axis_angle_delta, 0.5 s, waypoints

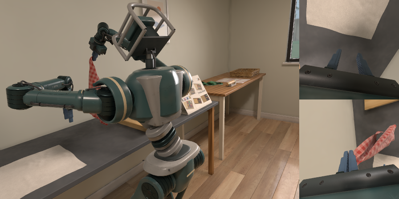R 533 -30 1311, 67 0 -74, -74 -9 -67, 2. L 469 217 1004, 14 0 -99, 99 0 14, 44. Base. Camera -569 630 1336, 68 -69 -25, -73 -68 -8

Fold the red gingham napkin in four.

right position: 0.0 0.0 0.0; gripper: 0.5
base: 0.0 0.0 0.0
